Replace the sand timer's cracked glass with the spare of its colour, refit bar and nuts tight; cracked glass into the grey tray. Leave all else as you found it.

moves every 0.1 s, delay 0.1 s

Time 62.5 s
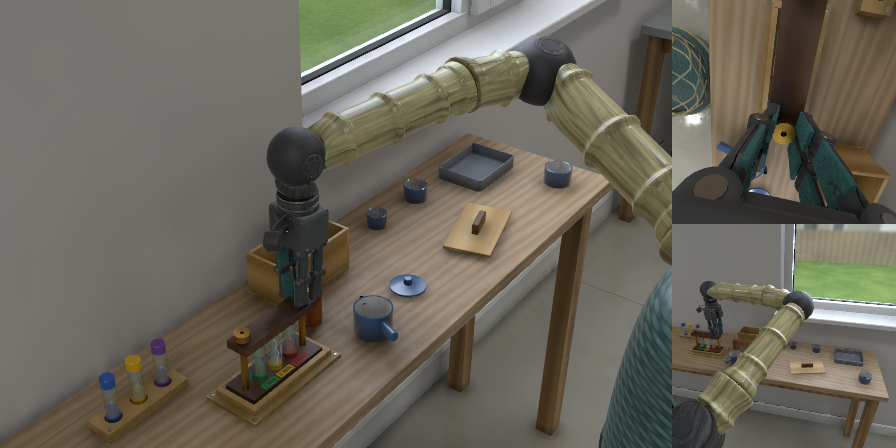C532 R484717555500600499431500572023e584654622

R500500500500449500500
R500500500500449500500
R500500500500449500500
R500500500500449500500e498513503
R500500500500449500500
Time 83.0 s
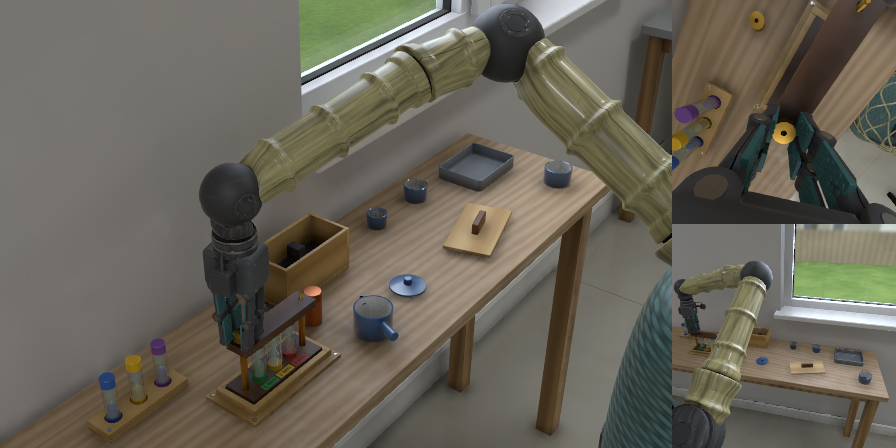C532 R463717528500600500591500459023e562630589

R500500500500454500500
R500500500500448500500
R500500499500447500500
R500500499500447500500
R500500499500446499500
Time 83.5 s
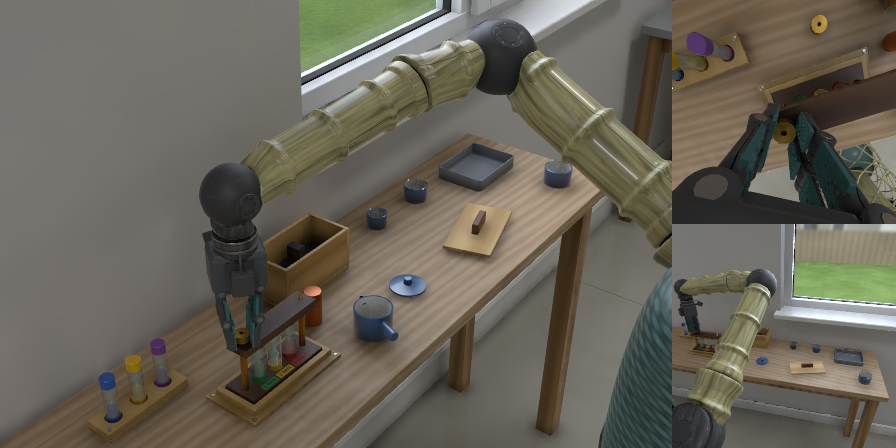C532 R463717528500600500596500528022e561638595

R500500500500447499500e496521510
R500500500500448500500
R500500500500449500500
R500500500500449500500
R500500500500449499500
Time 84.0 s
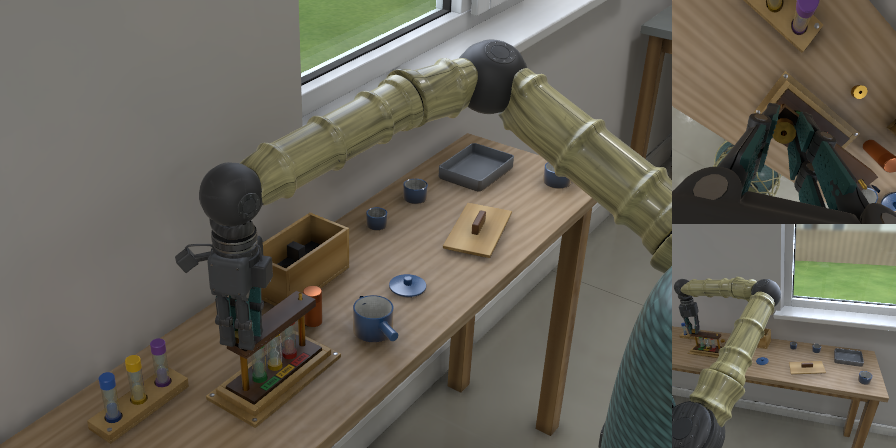C532 R463717528500600500519500598022e559648599

R500500500500449499500e496517505
R501500499500449500500
R501500499500449500500
R500501500500448500500
R500501500500449499500
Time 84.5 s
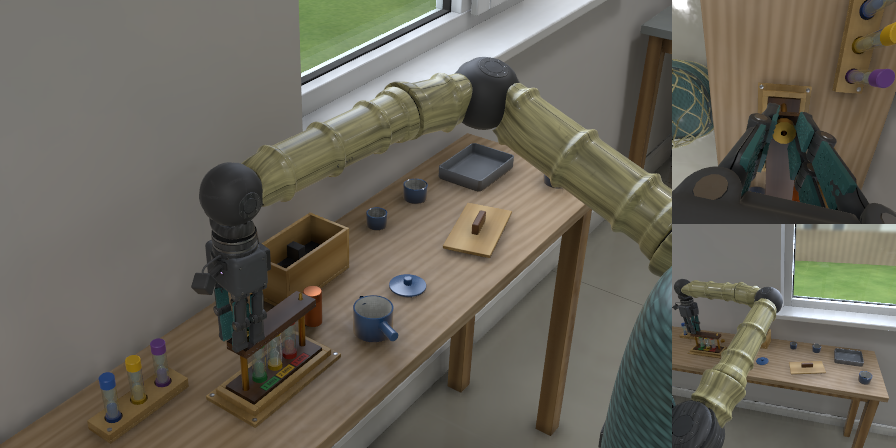C532 R463717528500600500429500571022e557656602

R500501500500449500500e497515503
R500501500500449500500
R500501500500449500500
R500501500501448500500
R500501500501449500500e497513502
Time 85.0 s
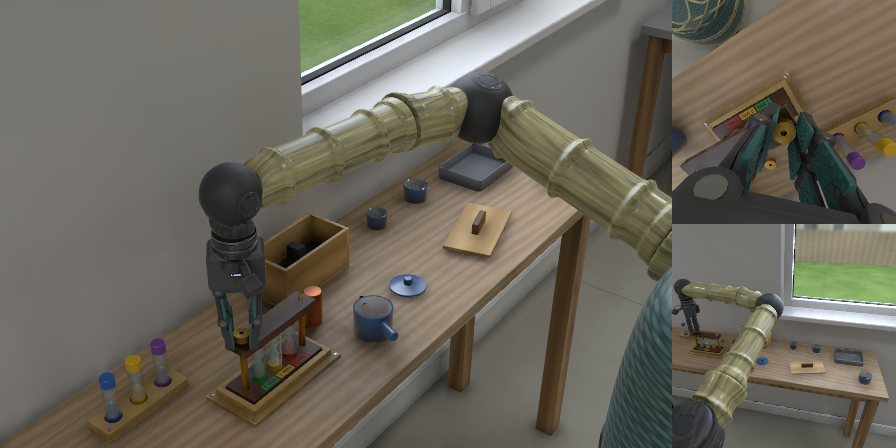C532 R463717528500600500402500481022e556663604

R500501500500449499500
R500501500500449499500
R500501499500448500500
R500501499500457500512
R500501500500477500500
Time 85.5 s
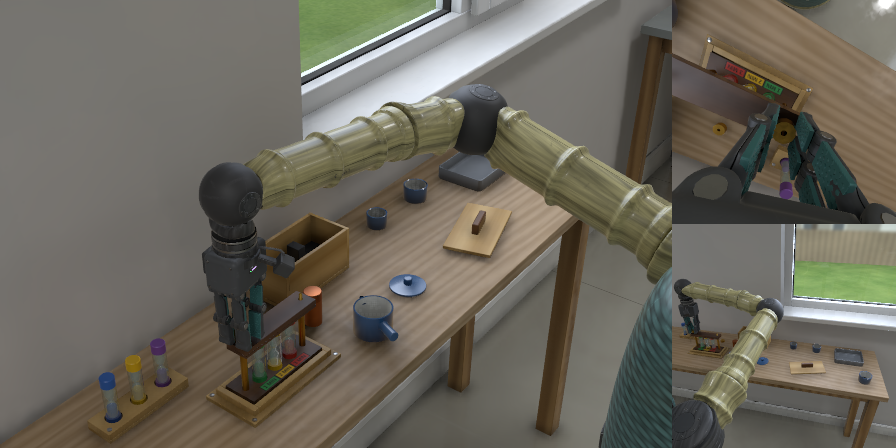C532 R463717529500600500452500412022e555669605

hold
hold
R500499499501508500500e499501499
R500499499500528500500
R500500499500545500500
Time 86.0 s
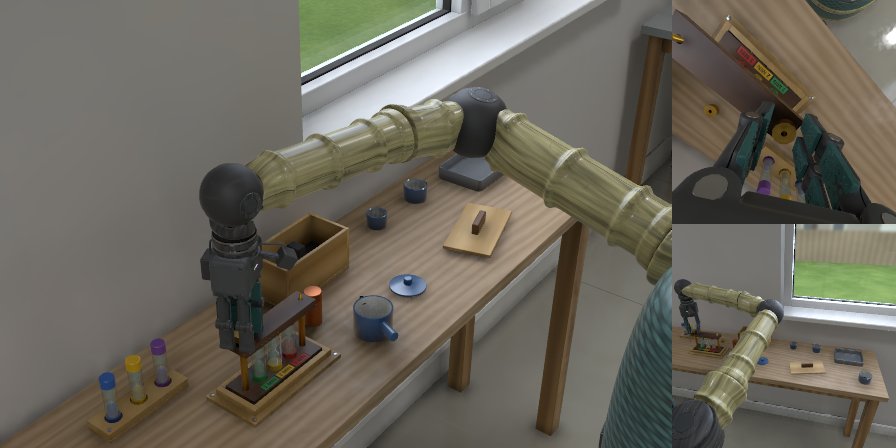C532 R463717529500600500476500403035e555670605

R500499500500550500500
R500500500500551500500
R500500500500551500500e502492499
R500499500500551500500
R500500500500551500500
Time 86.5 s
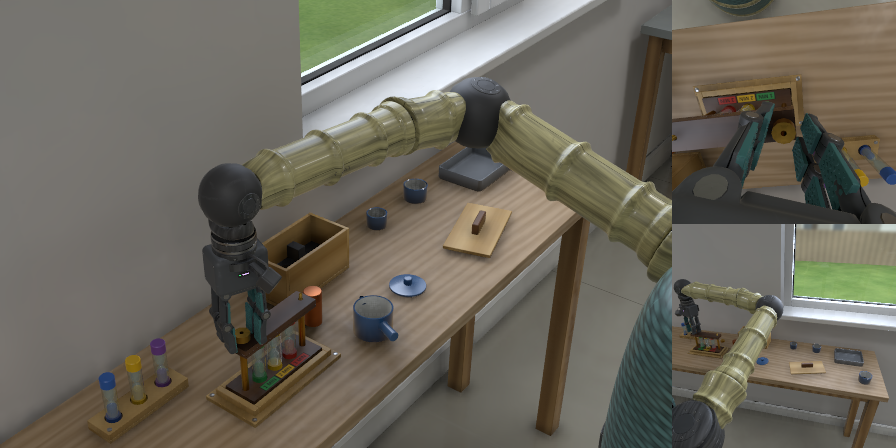C532 R463717528500600500408500460035e555665604

R500499500500552501500
R500499499500551501500
R500499500499551500500e502490498
R500500500499551500500
R500500500500551500500
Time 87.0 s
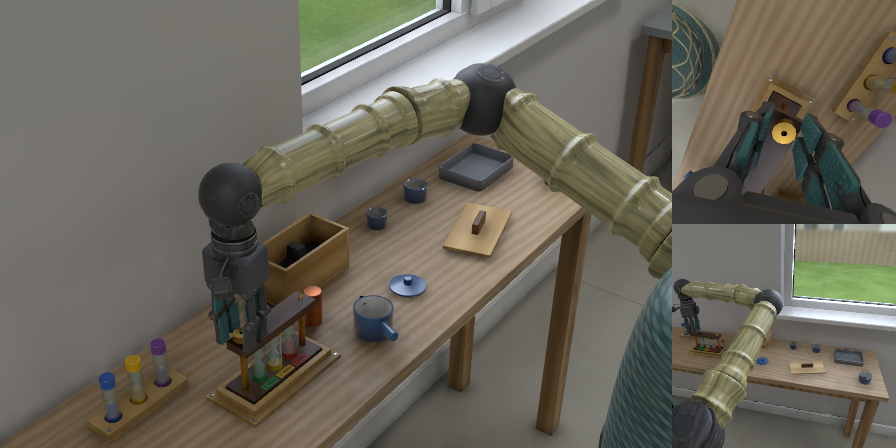C532 R463717528500600500411500545035e557658602

R501499499500551500500
R500499499500552501500e502487496
R500500500500552500500
R500500500500551500500
R500500500500551500500
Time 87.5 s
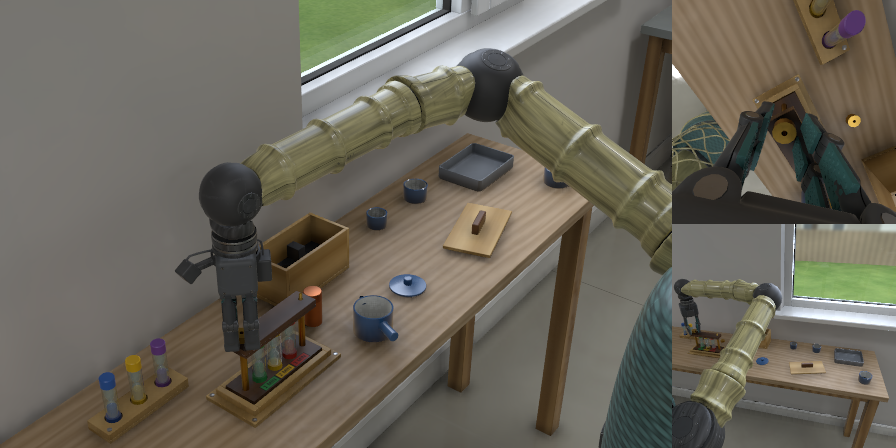C532 R463717528500600500498500600035e558651600

R500499500500551501500
R500499501500552500500e503485494
R500499500500553500500
R500500500500553500500
R500499499500553501500
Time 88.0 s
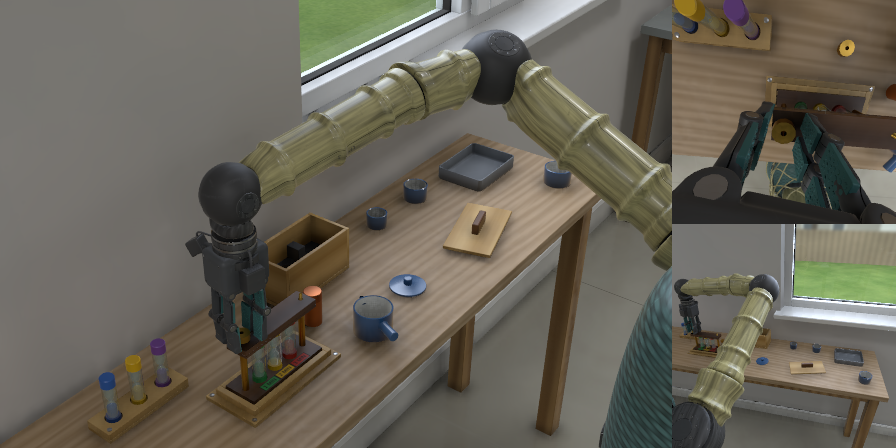C532 R463717529500600500576500565035e560641596

R501499499500553500500
R501500500500554500500
R500500500500545500500
R500499500500524500500e501493495
hold
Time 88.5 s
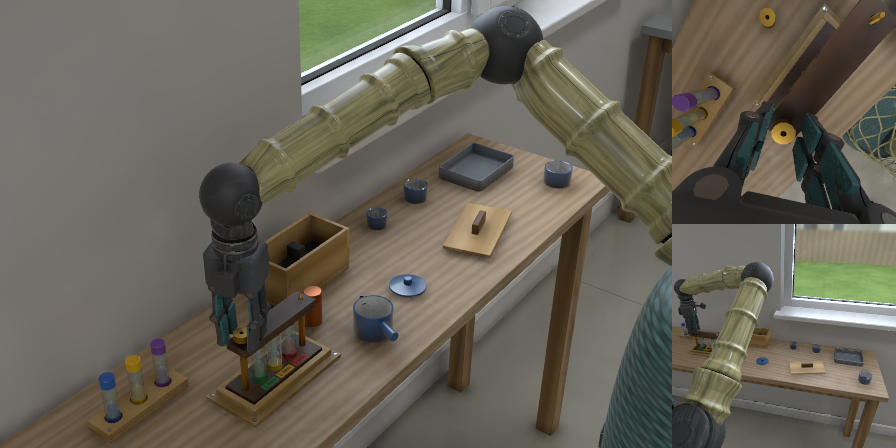C532 R463717528500600500593500464035e562630590

hold
hold
R500500499500500500484
R500500500
hold
